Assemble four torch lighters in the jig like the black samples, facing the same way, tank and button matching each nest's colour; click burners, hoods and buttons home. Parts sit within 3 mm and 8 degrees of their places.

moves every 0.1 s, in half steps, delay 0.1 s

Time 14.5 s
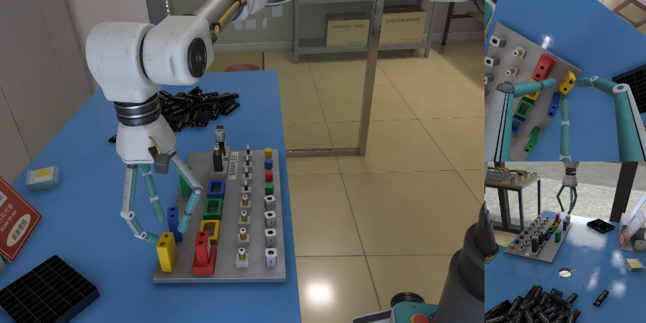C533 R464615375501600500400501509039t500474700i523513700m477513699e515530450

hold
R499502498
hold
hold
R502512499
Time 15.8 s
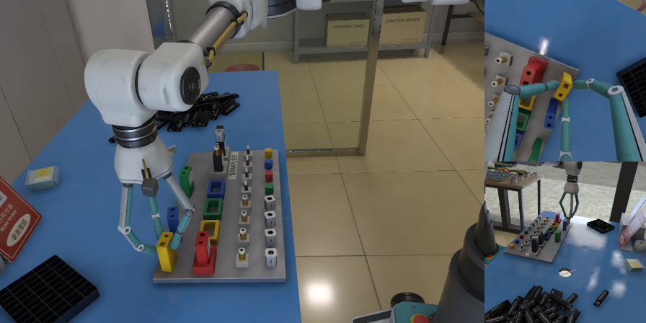C533 R462622375501600500402501518024t500482701i515511701m485511700e515535449

R502498499501496502500i497494497
R504486500501480502500t500506498
R508472504501458502500i498495499
R514468510500430500500i496496499m504496499e504480518
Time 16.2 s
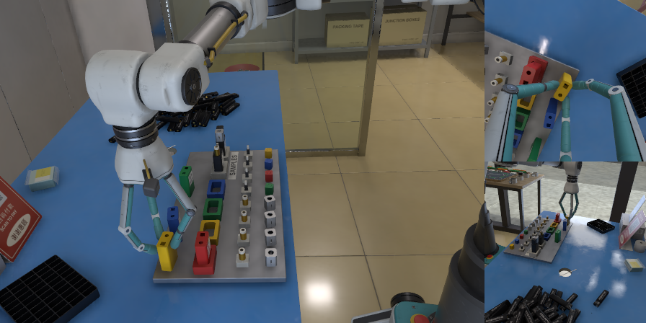C533 R462622375500600500401500515024t500481699i515510699m485510699e515535449

R520472514500410500500e505482524
R523478517500396500500e506486528
R525484516499390498500e506492528
R523488517499390498500e508494527
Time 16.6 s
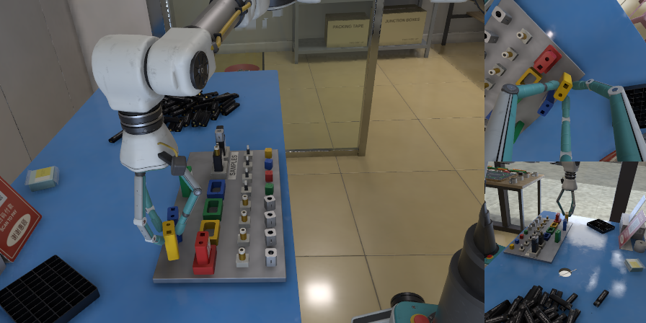C533 R464618377500600500404500471023t500481699i514510699m485510699e516532453

R523490515500388500500e507496525
R523492515500388500500e507498525
R523494515502388499500e506498523
R521494516502388499500e506498523
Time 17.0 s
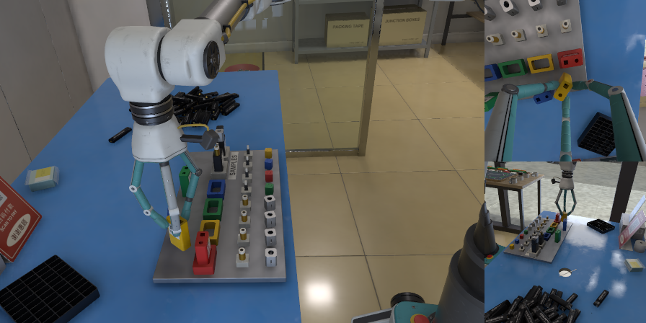C533 R468617380500600500439500420023t500481699i514510699m485510699e517530457

R521494516502388499500e509498524
R521494516500388500500e509498524
R523496515500390500500e509500524
R523498515500390500500e509500524
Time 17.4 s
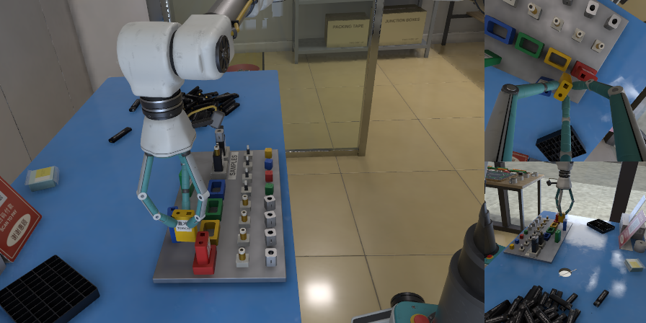C533 R471616383500600500498500400023t500481699i514510699m485510699e518530461

R523498515500388500500i497495498m503496499e509500524
R521496518500388500500e509498524
R523496517500388500500e509498524
R526496518502388499500
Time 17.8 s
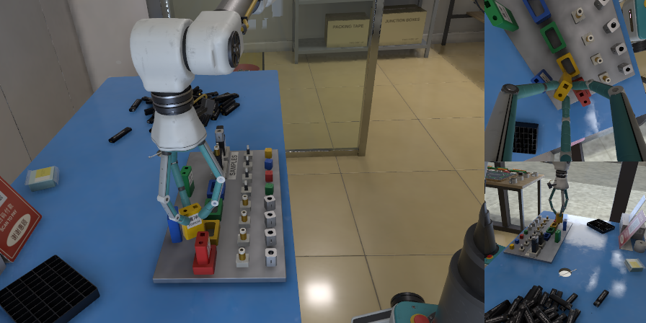C533 R474616386500600500550500413023t500481699i514510699m485510699e520529465

R527498520502388499500
R527504522500392500500
R527508520500400500500
R520508514500430500500e510502522
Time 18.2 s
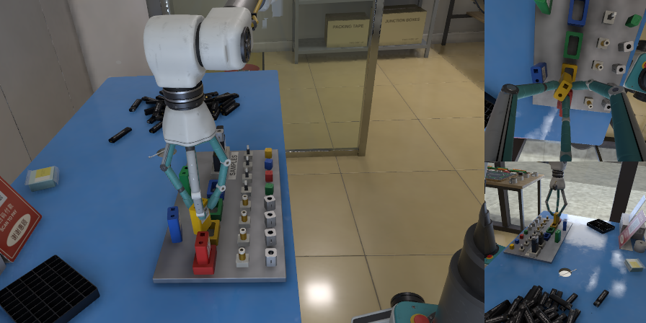C533 R478616389500600500594500466023t500481699i514510699m485510699e521529470

R513504506500460500500
hold
hold
hold
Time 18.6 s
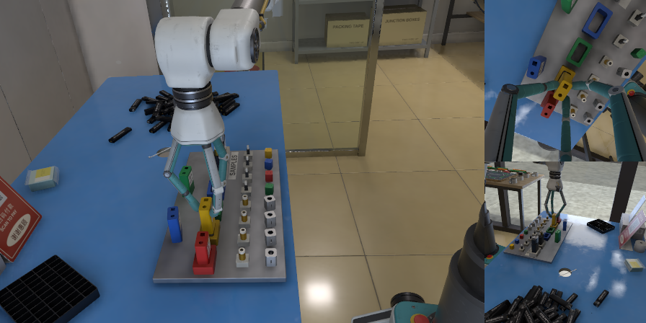C533 R481617391500600500600500496023t500481699i514510699m485510699e522529472

hold
R499500498
R499504498
R499512498
R501518497
